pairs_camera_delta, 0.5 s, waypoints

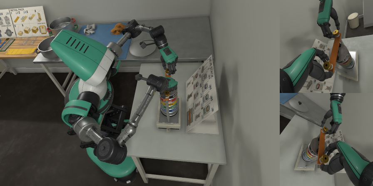R 136 0 999, 15 63 76, 49 -72 49, 38, tips 14 20 124, 24 74 126, 6 74 125, -10 40 61, -22 40 55. L 161 -131 1106, 15 63 76, -52 -60 61, 39, tips 15 -19 125, 24 -73 125, 7 -73 126, -10 -40 62, -22 -40 56. Base. Camera 1113, -16 -63 -76

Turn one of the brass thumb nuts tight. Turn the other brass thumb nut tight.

R: position x=+1 y=-1 z=+0 rotation rx=-8.8 ry=-36.5 rz=-44.7 grip=-15 thumb thumb_x=+1 thumb_y=+8 thumb_z=+0 index index_x=+0 index_y=-6 index_z=-1 middle middle_x=+0 middle_y=-7 middle_z=+0 ring ring_x=+0 ring_y=+0 ring_z=+5 little little_x=+1 little_y=-1 little_z=+5 | L: position x=+1 y=+1 z=+0 rotation rx=-8.9 ry=-36.5 rz=-43.9 grip=-16 thumb thumb_x=+0 thumb_y=-13 thumb_z=-2 index index_x=-1 index_y=+7 index_z=+0 middle middle_x=-1 middle_y=+9 middle_z=-1 ring ring_x=+0 ring_y=+0 ring_z=+4 little little_x=+0 little_y=+1 little_z=+4
